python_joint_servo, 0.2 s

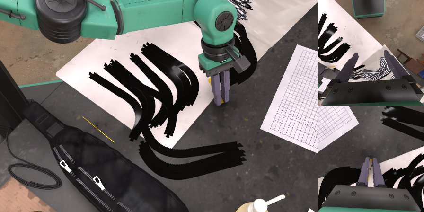R joints 68 25 -72 40 55 -78 -89, 612 -355 14, 10 -26 -96, -96 -27 -3, 10. L joints 108 19 -101 100 106 -83 78, 450 -4 175, 0 0 -100, 0 100 0, 80. Torso joints 690. Camera 415 -782 704, 5 53 -85, 99 -15 -4
right.servo_j([1.180, 0.444, -1.258, 0.703, 0.954, -1.355, -1.548])
right.gripper.move(0.010)
left.servo_j([1.887, 0.340, -1.760, 1.741, 1.851, -1.445, 1.356])
left.gripper.move(0.080)
torso.move(0.690)

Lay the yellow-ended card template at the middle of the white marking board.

right.servo_j([1.182, 0.440, -1.259, 0.694, 0.957, -1.353, -1.552])
right.gripper.move(0.007)
left.servo_j([1.886, 0.339, -1.760, 1.740, 1.851, -1.445, 1.356])
